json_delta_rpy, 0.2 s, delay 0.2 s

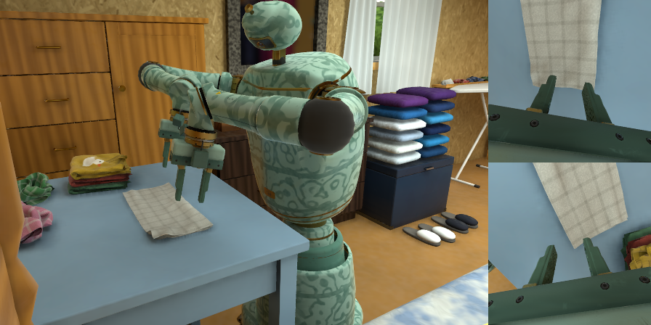R 435 -79 895, 23 2 -97, 95 -23 22, 42. L 483 162 894, 22 -3 -98, -95 23 -22, 41. Base. Camera 748 876 1204, -47 -83 -30, -87 50 -1

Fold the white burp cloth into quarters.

{"right": {"position": {"x": -0.6, "y": 12.6, "z": 0.9}, "rotation": {"roll": 1.6, "pitch": 1.6, "yaw": -7.5}}, "left": {"position": {"x": 18.3, "y": -12.9, "z": 0.6}, "rotation": {"roll": 0.5, "pitch": 2.1, "yaw": -7.3}, "grip": 0.40}}
